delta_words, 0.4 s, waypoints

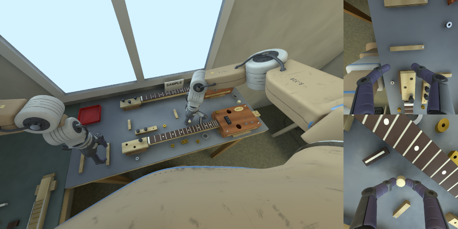R 110 621 347, 0 100 1, -64 1 -77, 16, tips 0 -17 146, 0 16 146. L -312 544 139, 0 100 0, -25 0 97, 47, tips 0 32 146, 0 -32 146. Base. Head -14 57. Camera 646, 0 84 54, 100 0 0

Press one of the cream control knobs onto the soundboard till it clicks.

R right 8 up 61 near 1 tipaway 0 close 15t500513495i500482493 L right 0 tipaway 0 open 1t500500500i500499500 B500500500 E500500
